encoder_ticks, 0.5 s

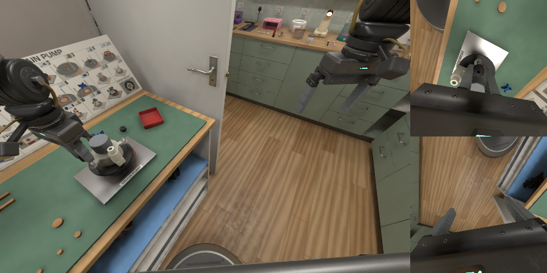R joints -29 140 53 117 -77 42 157, 425 -318 1125, 0 0 -100, 0 100 0, 110. L joints 141 45 -126 135 -68 26 150, 389 308 1020, 0 0 -100, 39 92 0, 24. Torso joints 666. Camera 130 -4 1360, 67 -4 -74, -6 -100 0
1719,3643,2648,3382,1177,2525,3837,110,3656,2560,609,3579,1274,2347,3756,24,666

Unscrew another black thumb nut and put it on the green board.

1720,3643,2647,3382,1176,2525,3835,110,3629,2601,514,3394,1233,2323,2961,18,665
